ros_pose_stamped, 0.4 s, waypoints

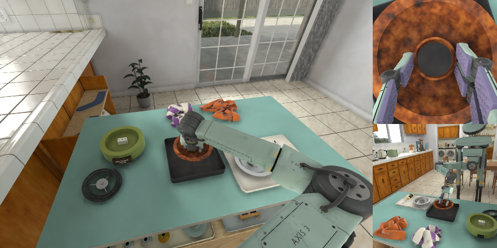R 697 -249 89, 41 -22 -88, -47 -88 0, 54. Base. Head -22 40. Camera 235 -32 642, 71 -29 -64, -37 -93 0
pose: {position: {x: 0.6967, y: -0.2485, z: 0.0888}, orientation: {x: 0.942, y: -0.234, z: 0.233, w: 0.060}}
gripper: {position: 0.0537}
base: {forward: 0.0000, left: 0.0000, turn_left: 0.000}
head: {pan: -0.383, tilt: 0.698}

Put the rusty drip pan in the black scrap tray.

pose: {position: {x: 0.6967, y: -0.2485, z: 0.0538}, orientation: {x: 0.943, y: -0.227, z: 0.234, w: 0.058}}
gripper: {position: 0.0443}
base: {forward: -0.0002, left: -0.0001, turn_left: 0.000}
